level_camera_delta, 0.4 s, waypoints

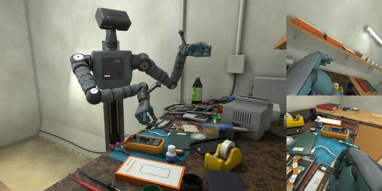R 44 333 831, 44 86 -27, -46 -4 -89, 16, tips 17 25 107, 17 68 108, 7 43 71, -10 41 62, -21 39 56. L 250 -14 923, -39 24 -89, -87 23 44, 96, tips 15 12 123, 21 -106 124, 4 -106 125, -13 -107 122, -28 -104 102. Camera 342, 0 22 98, 100 1 0

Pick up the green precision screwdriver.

R500496500500500500498t500502500i500500500m500500502r500500504l500500503 L500500500500500500500
